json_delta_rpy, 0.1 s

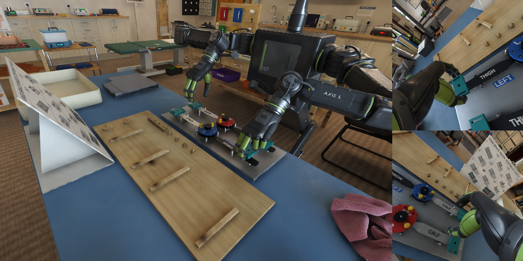R 438 -124 124, 1 -1 -100, 100 1 1, 63, tips 15 8 124, 24 86 126, 6 86 126, -10 40 66, -21 39 59. L 492 180 62, 0 0 -100, -100 0 0, 53, tips 15 -12 124, 24 -80 125, 6 -80 125, -10 -43 56, -22 -42 51. Base. Camera 940 423 440, -56 -62 -55, -76 65 4

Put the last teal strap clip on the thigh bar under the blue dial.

{"left": {"position": {"x": -0.8, "y": 0.0, "z": -1.4}, "grip": 0.40}}
